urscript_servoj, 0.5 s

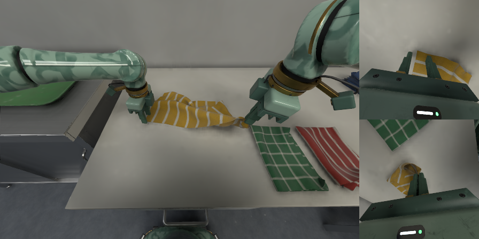R joints 119 55 -81 130 140 -116 46, 440 -197 940, 12 6 -99, -93 37 -9, 2. L joints 118 31 -106 99 125 -94 -5, 550 137 826, 0 1 -100, 99 -15 0, 36. Torso joints 168. Base. Head 0 50. Camera 225 0 1194, 64 0 -77, 0 -100 0
servoj([2.0786, 0.9535, -1.4184, 2.2666, 2.4402, -2.0195, 0.8093]) # right
rq_move(250) # right
servoj([2.0573, 0.5472, -1.8482, 1.7216, 2.1895, -1.6462, -0.0900]) # left
rq_move(172) # left
set_torso([0.168])
set_base([0.000, 0.000, 0.0000])
set_head([-0.0010, 0.8725])

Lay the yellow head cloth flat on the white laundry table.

rq_move(246) # right
servoj([2.0284, 0.5457, -1.8518, 1.7189, 2.1544, -1.6260, -0.0945]) # left
set_base([0.000, 0.000, -0.0002])
